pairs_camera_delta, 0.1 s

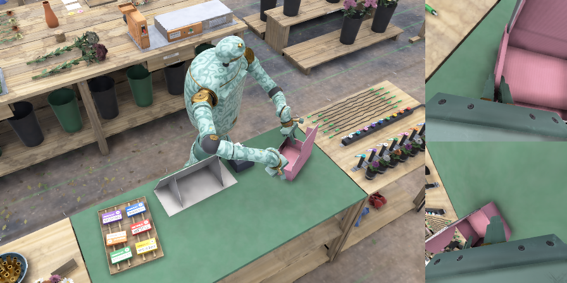R 358 161 1896, 41 41 81, -73 68 2, 0. L 481 -1 2151, 41 80 44, -58 60 -55, 9. Base. Camera 1632, -1 -68 -73

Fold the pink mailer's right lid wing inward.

R: position x=+14 y=+16 z=-17 rotation rx=+5.8 ry=+1.5 rz=+3.3 | L: position x=+0 y=+0 z=+0 rotation rx=+0.1 ry=+0.0 rz=-0.1 grip=-9 | base forward=+0 left=+0 turn_left=+0.0
